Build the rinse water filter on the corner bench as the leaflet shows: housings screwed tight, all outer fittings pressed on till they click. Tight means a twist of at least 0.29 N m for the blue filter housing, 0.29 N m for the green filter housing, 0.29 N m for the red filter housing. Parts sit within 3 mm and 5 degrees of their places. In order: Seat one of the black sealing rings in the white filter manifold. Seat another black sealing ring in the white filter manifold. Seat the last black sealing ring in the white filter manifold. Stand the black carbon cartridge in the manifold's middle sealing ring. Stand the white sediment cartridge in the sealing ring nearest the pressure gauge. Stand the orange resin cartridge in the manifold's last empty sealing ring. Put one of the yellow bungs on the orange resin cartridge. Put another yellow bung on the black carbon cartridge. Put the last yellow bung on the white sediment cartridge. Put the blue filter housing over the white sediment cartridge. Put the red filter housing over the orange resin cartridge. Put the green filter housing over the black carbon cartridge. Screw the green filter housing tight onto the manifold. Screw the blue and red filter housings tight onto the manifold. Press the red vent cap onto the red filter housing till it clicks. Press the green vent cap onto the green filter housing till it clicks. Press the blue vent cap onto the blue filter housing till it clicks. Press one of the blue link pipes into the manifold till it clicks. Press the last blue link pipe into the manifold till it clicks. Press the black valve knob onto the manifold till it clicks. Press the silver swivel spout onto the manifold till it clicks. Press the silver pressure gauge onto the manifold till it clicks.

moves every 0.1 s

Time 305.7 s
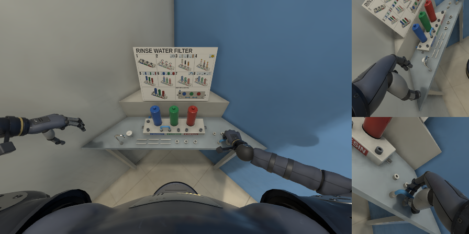C555 R583674324513598517498483599007t515535624i524557625m506557625r491540563l479539558e632595244 L394617304500600501438500421068t515495624i524411626m506412625r490460566l478461560e373525221 E500555

R500494500i499493498m500492497r499500497l501500497
R500488500
R500486500r500500497l500500498
R500487500r500501497l500500498
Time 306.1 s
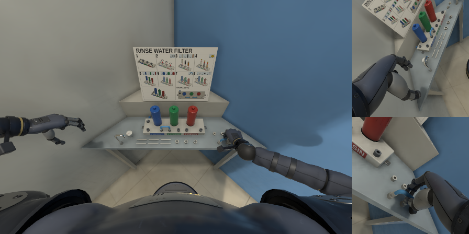C555 R583670323513598517498483599007t515535624i524556625m507557626r490540560l479539555e634593244 L394617304500600501438500421068t515495624i524411626m506412625r490460566l478461560e373525221 E500555

R500492500
Rt502514495r500501498l500501498
hold
hold
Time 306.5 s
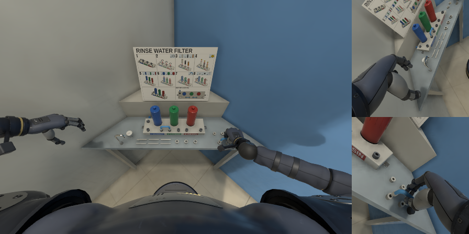C555 R583668323513598517498483599007t516535624i524556626m507557626r490541557l479540552e634592244 L394617304500600501438500421068t515495624i524411626m506412625r490460566l478461560e373525221 E500555

Rr499501499l500501499
R499499500
R493496501
R484493501r500501499l500501499
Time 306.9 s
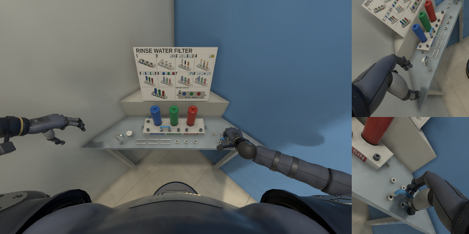C555 R580667324513598517498483599007t516535624i524556626m507556626r490542556l478541551e634592245 L394617304500600501438500421068t515495624i524411626m506412625r490460566l478461560e372525221 E500555

R470493500500500499500e489516510
R459494500
R452494501
R449494503499499500500
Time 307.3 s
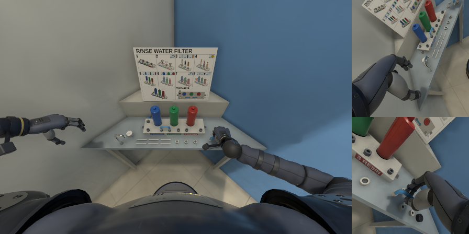C555 R565665324514598517498483599007t516535624i524556626m507556626r490543556l478542551e626603250 L394618304500600501438500421068t515495624i524411626m506412625r490460566l478461560e372525221 E500555

R450493507
R451494511499500499500e462529526
R452494516e459525529
R452494520e458521528
